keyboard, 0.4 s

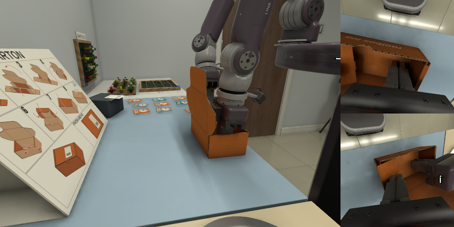R 116 188 525, 3 89 -46, 15 -45 -88, 5. L 131 243 423, -8 100 5, 15 7 -99, 6. Base. Camera 258, -1 34 94, 100 2 0

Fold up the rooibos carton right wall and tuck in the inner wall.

R> f5 w1 i1 z3 L> z2
